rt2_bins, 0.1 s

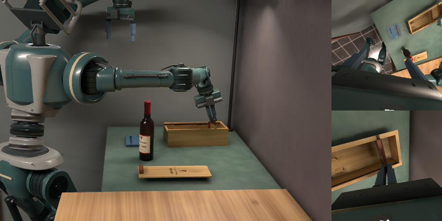R 566 -463 956, 20 -23 -95, 64 -71 30, 6. L 348 -122 1295, 0 0 -100, 0 -100 0, 110. Base. Camera -1060 -1216 1486, 82 50 -27, 53 -85 3

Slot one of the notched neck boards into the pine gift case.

0 128 128 128 128 128 128 254 128 128 128 128 128 128 0 128 128 128
